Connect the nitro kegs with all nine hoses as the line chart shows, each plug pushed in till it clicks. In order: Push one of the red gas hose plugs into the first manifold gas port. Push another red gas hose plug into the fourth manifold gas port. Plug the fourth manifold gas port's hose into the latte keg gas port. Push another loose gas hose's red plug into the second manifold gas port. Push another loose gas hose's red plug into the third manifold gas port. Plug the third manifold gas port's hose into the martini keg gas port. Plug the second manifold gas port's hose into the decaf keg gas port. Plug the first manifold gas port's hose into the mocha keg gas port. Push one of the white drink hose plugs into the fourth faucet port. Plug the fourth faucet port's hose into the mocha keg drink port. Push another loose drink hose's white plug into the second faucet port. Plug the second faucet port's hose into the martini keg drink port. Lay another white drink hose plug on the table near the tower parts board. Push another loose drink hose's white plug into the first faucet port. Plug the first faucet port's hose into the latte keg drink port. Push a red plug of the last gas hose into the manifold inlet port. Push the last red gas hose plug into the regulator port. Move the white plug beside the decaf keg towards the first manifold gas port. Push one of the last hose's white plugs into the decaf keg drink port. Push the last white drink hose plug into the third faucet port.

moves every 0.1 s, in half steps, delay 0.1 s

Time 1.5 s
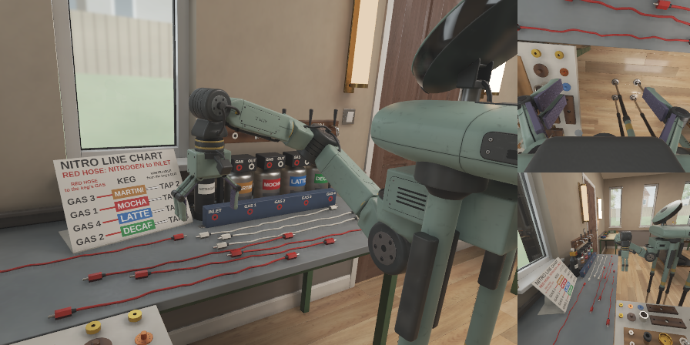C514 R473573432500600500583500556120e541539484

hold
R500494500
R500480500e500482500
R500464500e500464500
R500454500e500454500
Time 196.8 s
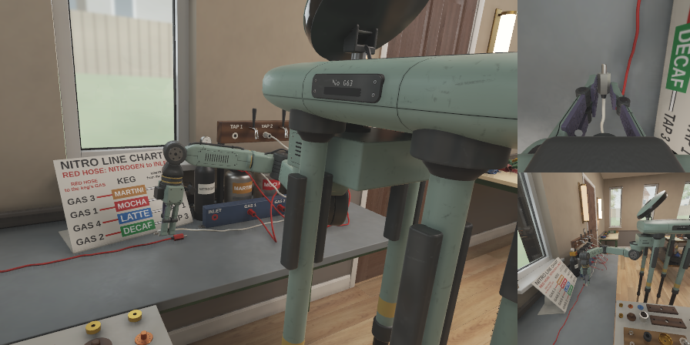C514 R427615496490599491439501579019e523566524

R408498419501496502500
R409498421500496503500e399492465
R408500419498496501500
R409502418500496500500
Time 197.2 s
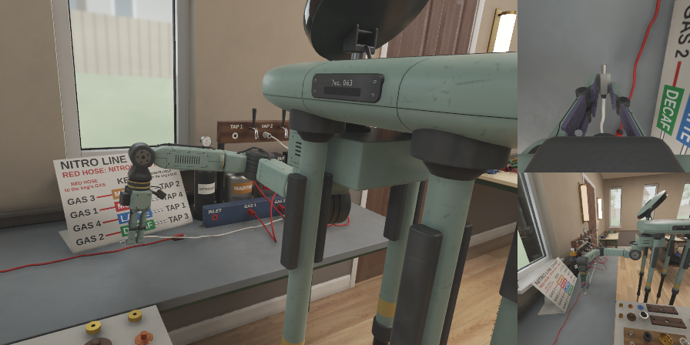C514 R407614479490599491436500577019e501564518

R411504419e404498441
R409504418500498503500e408496436
R409504418e412496428
R412506418e416498420
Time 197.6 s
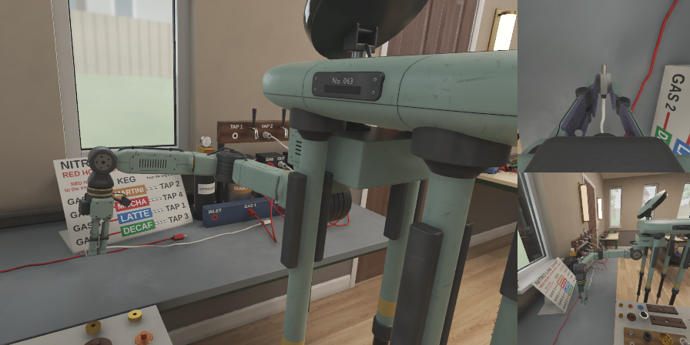C514 R388615461491599490435501576019e479563504

R409508418e418498409
R417516425501498502500e427502407
R427526435e440508412
R443536450e459516428
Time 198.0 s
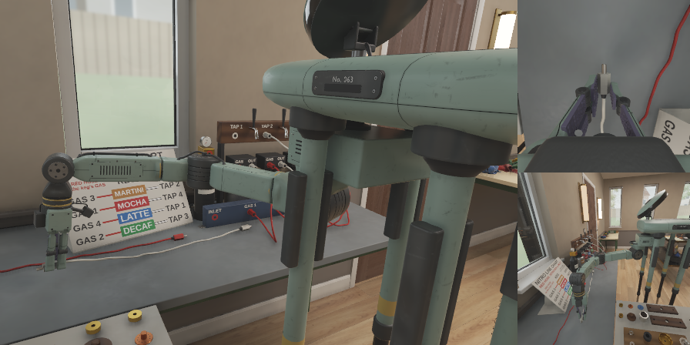C514 R370618443491599490434501575019e461563485

R457542465e470520443
R472538479e481518461
R483530487e492510479
R491516494e498506491
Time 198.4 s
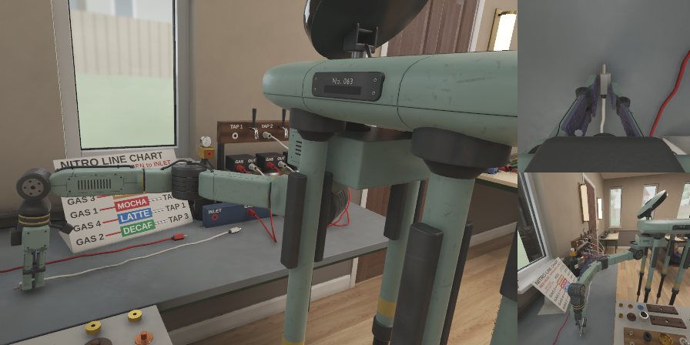C514 R362626436490599491434501575019e454566471

hold
hold
hold
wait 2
R500500500500500500510
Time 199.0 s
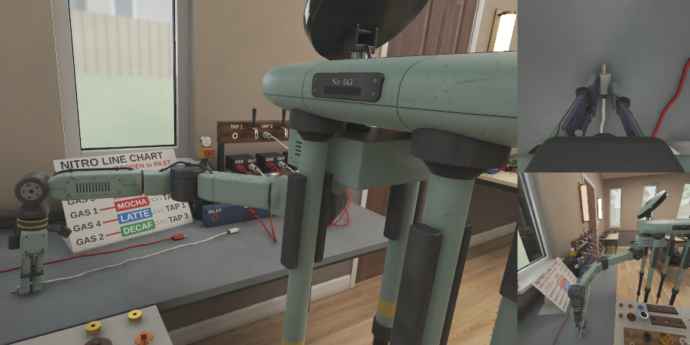C514 R361627436490599491434500575019e453567470

hold
hold
hold
hold
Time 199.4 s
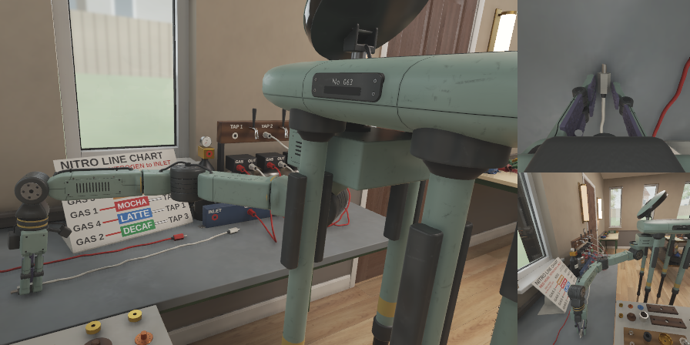C514 R361627436490599491434500575030e453567470

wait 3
R501490502
R502476503
R512456509500506500500
R525436521500516500500
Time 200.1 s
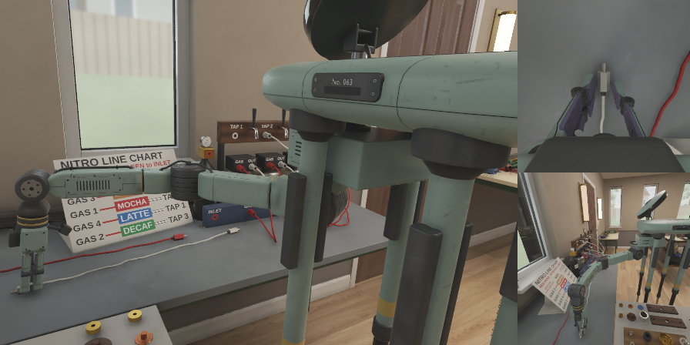C514 R361625436490599491434500575029e453566470

R545436537500530500500e533466565
R565458554500548500500e553474588
R576482563500558500500e561488592
R578492565499562498500e563492582
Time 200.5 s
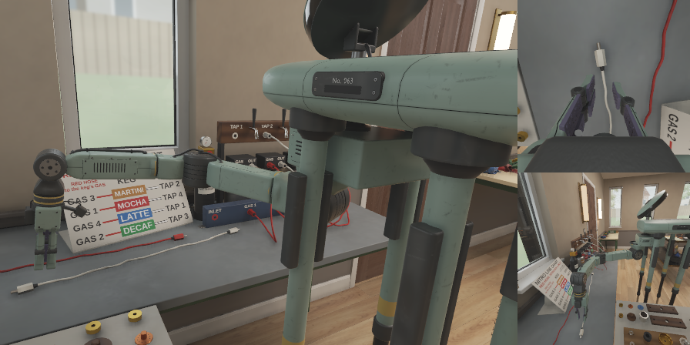C514 R370613443487599494452499588029e461560484

R579494566499564498500
R580496565499564498500
R580494565499564498500
R580494565499564498500e568490554
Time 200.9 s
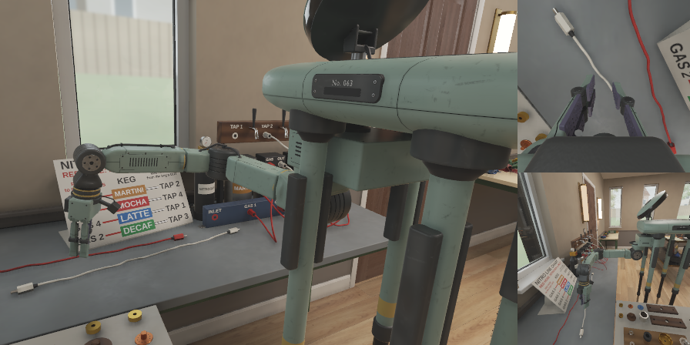C514 R387611457485599500496500600029e475559501

R580494568499564498500e568484549
R578494565500562497500e569486543
R580496565500564497500e573492541
R580494565499564498500e572496537
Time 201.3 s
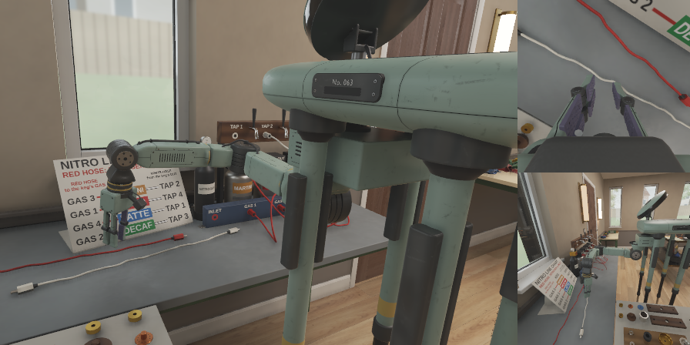C514 R404610471486599506542500591029e490557512

R579494566499562498500e574494533
R579494566499562498500e576490529
R578494562499562498500
R579494563500564497500
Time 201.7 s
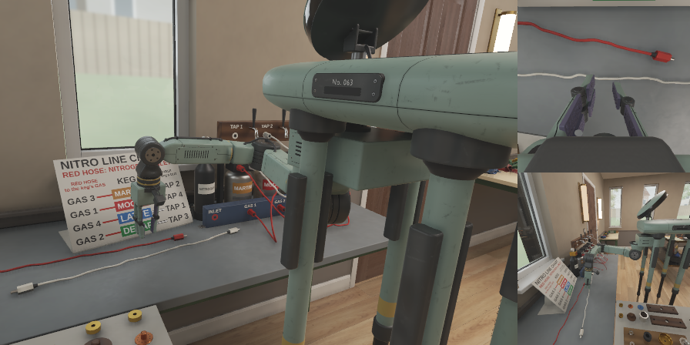C514 R421609485490599511578501562029e507555520

R579494563500562497500
R579494563499562498500e576488511
R578494562500562500500
R579494563502562499500
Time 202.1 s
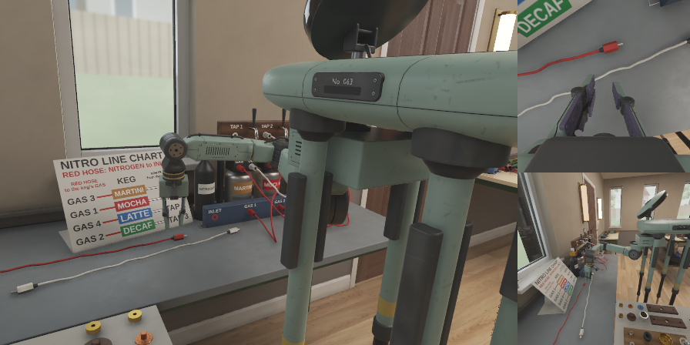C514 R438607499497599513598501520029e524554524

R578494565499562498500
R580494565499564498500e576496499
R578494562502560499500e572484494
R577494560502560499500e572460487
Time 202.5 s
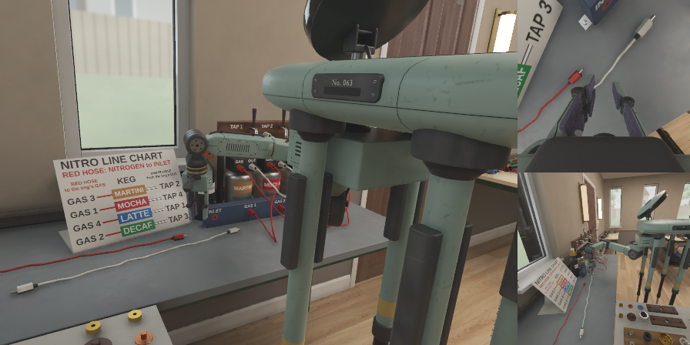C514 R455606513503599513596500472029e541554524

R577500560499560498500e570464483
R577512560499560498500e565486484
R564530552500550500500e553506488
R543548535500534500500
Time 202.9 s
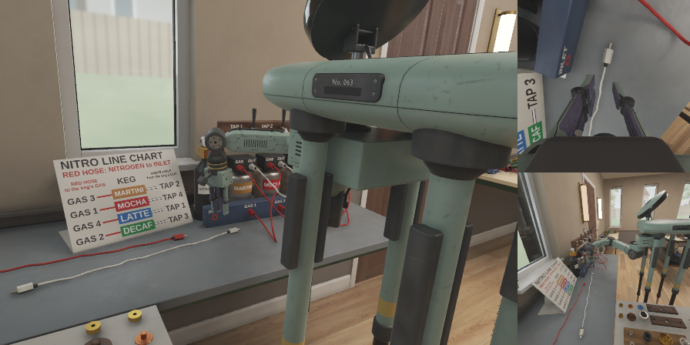C514 R472606526509599510574500433029e557548521

R523550518500518500500
R508540507
R501526502502502499500
R499514498
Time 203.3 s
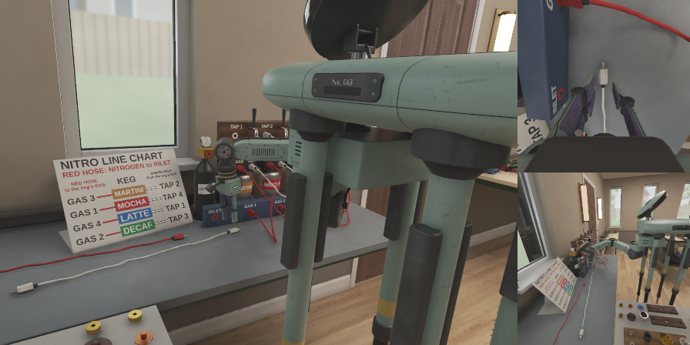C514 R478616532510599508562500421029e562553521

hold
hold
hold
R498512501
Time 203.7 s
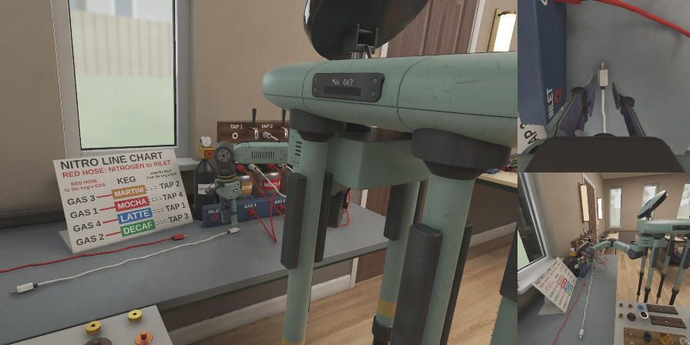C514 R478618531511599508561500421029e562554521

R500526503500498500500
R500540503
R498546501
R498538501e494514502
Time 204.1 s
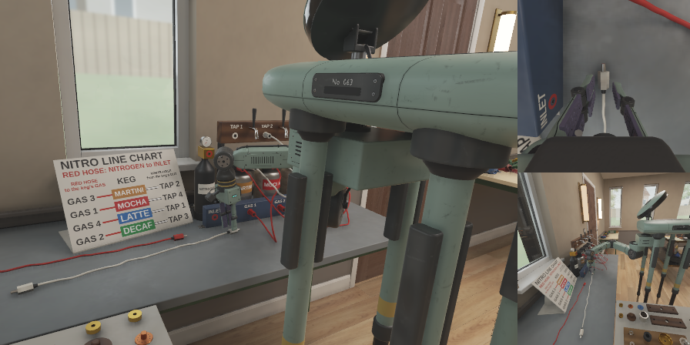C514 R478624532511599508562500422029e562557521

R500524500
R500510500
R502506499
hold
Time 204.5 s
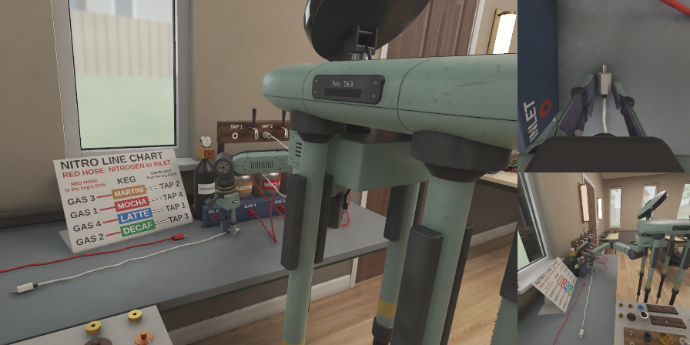C514 R478628532511599509562500422029e561559521

hold
R502506499499500498471
hold
hold
hold
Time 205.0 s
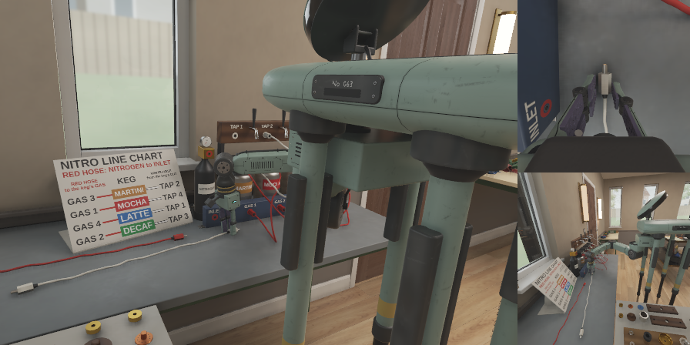C514 R478628532510599509562501421023e562559521

hold
hold
hold
hold
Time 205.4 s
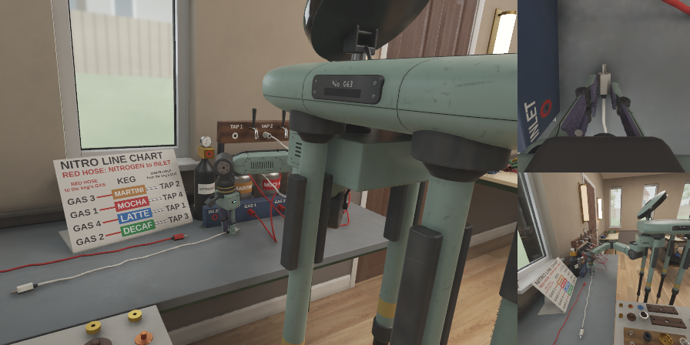C514 R478628532510599509562501421019e562559521

hold
hold
R500498497
R502482499499498498500
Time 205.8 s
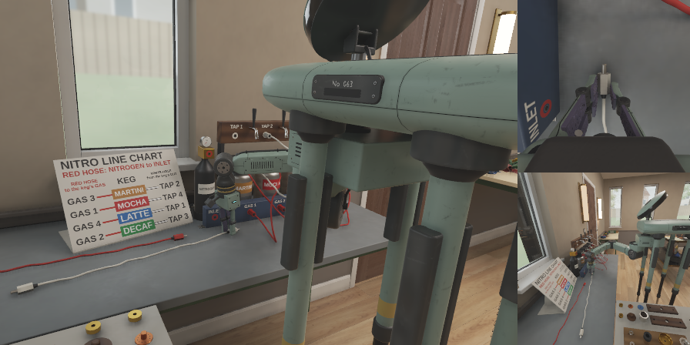C514 R478628532510599509562501421019e561559521

R501452502500494500500
R504420505500488500500e504458495
R503398510500476500500e508444491
R505386516500462500500
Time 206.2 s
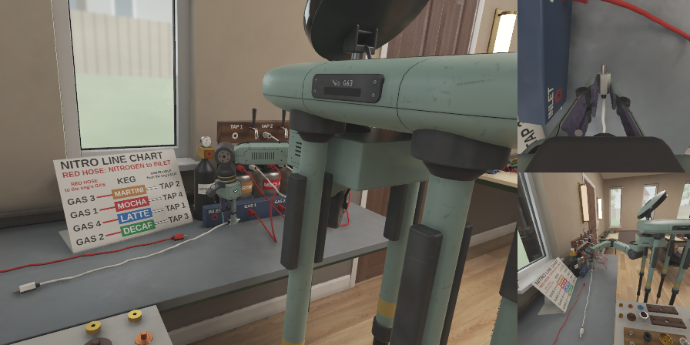C514 R478615533510599509567500426019e562554521

R505382521499452498500
R505380524499444498500
R506384525500440500500e508456487
R509384526500440500500e505456486
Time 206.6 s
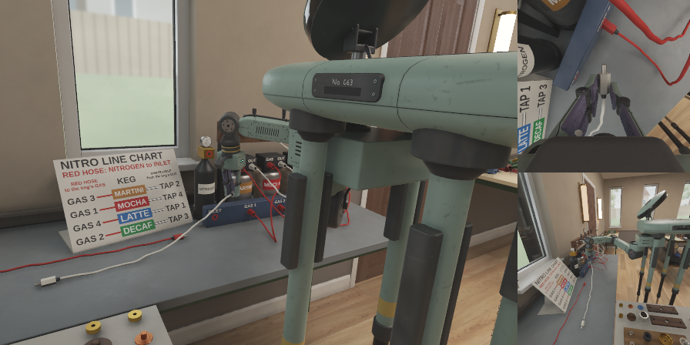C514 R479590537506599512590500456019e564544519

R515384527500442500500e505460486
R520382527500444500500e509442476
R529386526502450499500e513438470
R538388524502456499500e512454476
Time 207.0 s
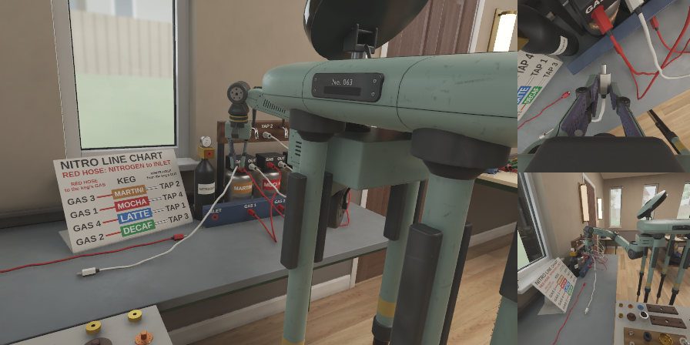C514 R483565543500599514600500497019e566534515

R543402531500460500500e508472484
R542414544500458500500e501482492
R522450556500456500500e485494503
R488494568502454499500
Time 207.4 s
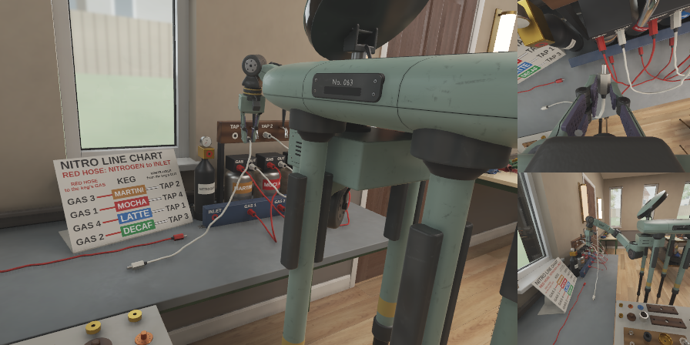C514 R491544550495599513596501528019e568526511

R468522571502462499500
R466522562502478499500
R473510545502490499500
R481504531
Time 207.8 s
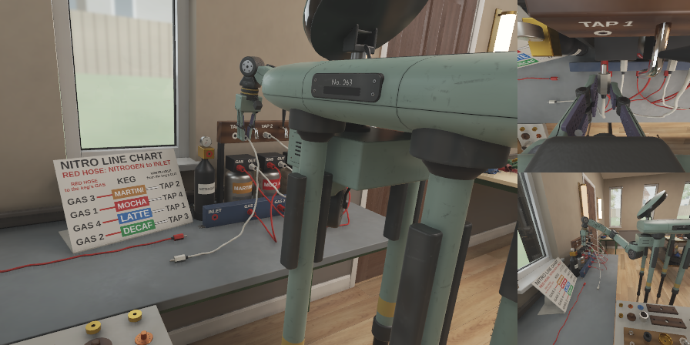C514 R486546564493599511587501550019e559529515

R487504520
R493502510
R495502506
hold
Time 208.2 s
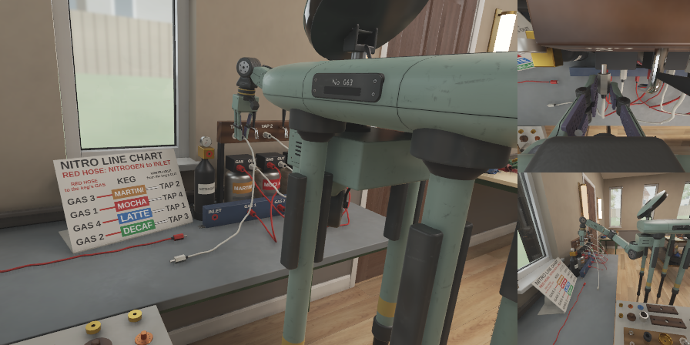C514 R483547568493599512586500550019e554529516

hold
hold
hold
R498502507500498500500
R493504515
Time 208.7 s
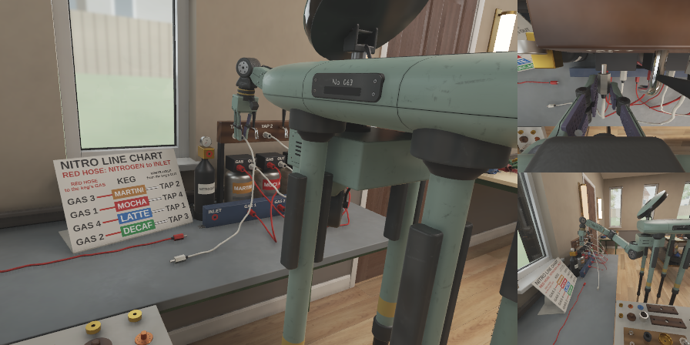C514 R483547568493599512586500550019e554529516

R492504516501498502500
R492502513e493496500
R493500510e492492499
R494498509
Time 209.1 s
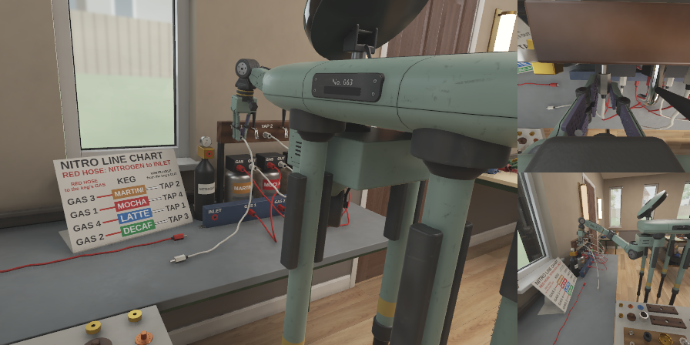C514 R482548571492599512586500551019e552529517

R496500508
R498500507
hold
hold
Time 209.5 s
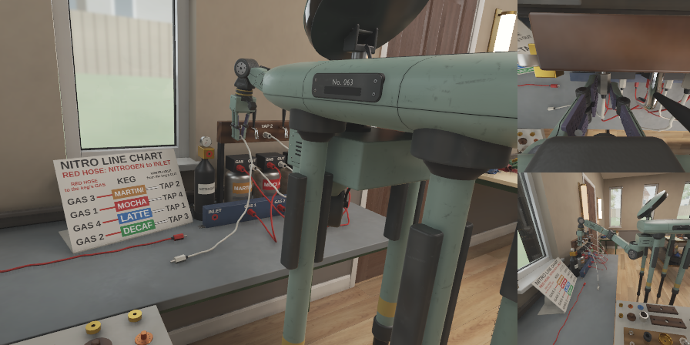C514 R481548573492599512586500552019e550529517

hold
R496502505
R493502510503500500500
R491502514
R490502517504500502500
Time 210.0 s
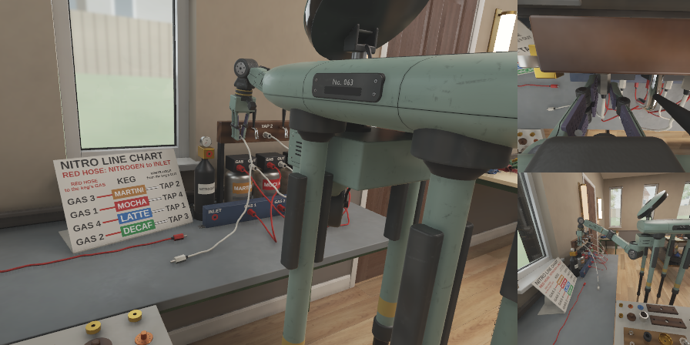C514 R480548573492599513586500552019e549529517

R488502521
R487504522505502504500
R487504522
R488504521
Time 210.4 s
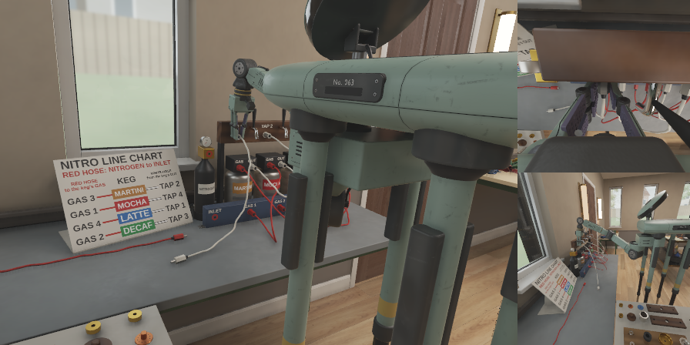C514 R479548575492599513586500551019e547529517

hold
R489504518508500504500
R492504513505500504500
R498502507504500502500
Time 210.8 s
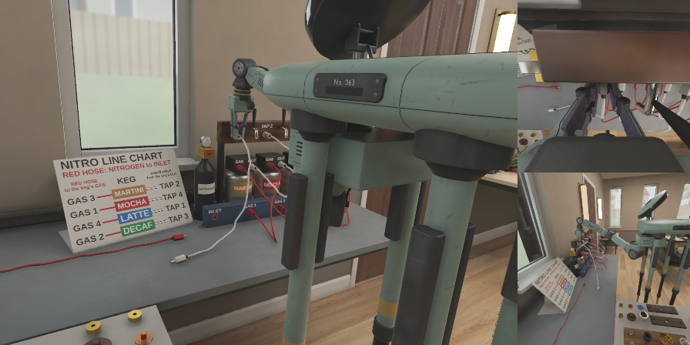C514 R479547575493599512586500551019e546529518

R498502501503500500500
R500500497501500502500
R500500497
R500500497500500500500
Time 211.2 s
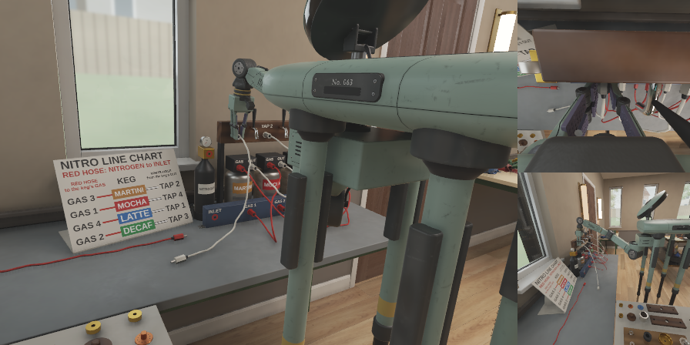C514 R479548575492599512586500551019e547529518

hold
hold
R500500500500500500510
R500498500
R502484496
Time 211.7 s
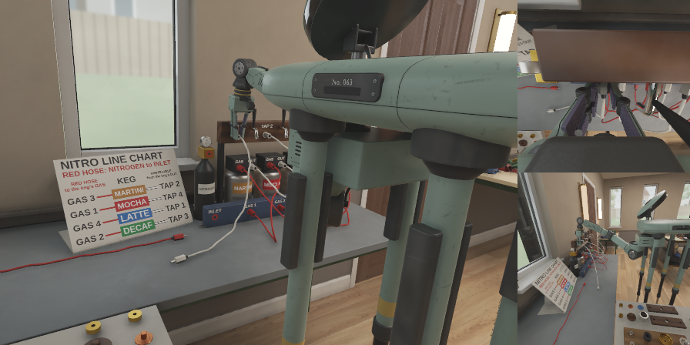C514 R479548575492599513586500551019e547529518

R508466484
R525460457e532478486
R544464428e565480480
R555472407e584490475
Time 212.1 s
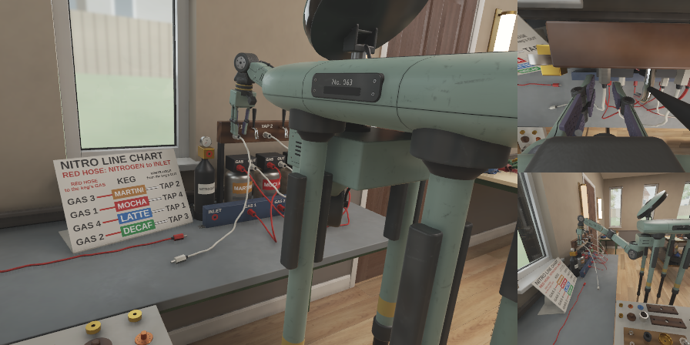C514 R482542571492599513586500551029e550526516

R555484392497496500500e588502475
R537494385497482500500e579500472
R517502378497468500500e567488466
R490508378497452500500e537496480
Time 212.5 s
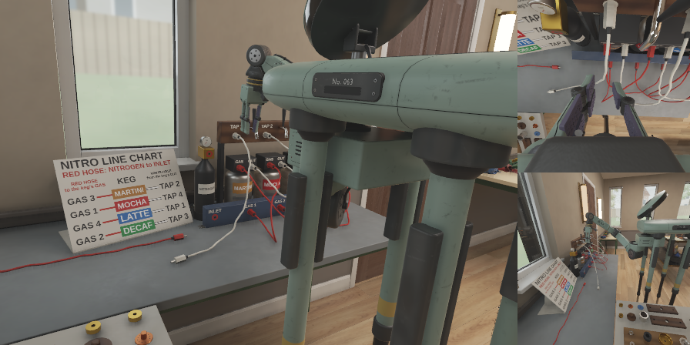C514 R492538548491599513583500556029e568525510

R468516377497440500500e510512500
R458522386496436498500e487522517
R453526386497432500500e484508512
R449538391497432500500e483502510
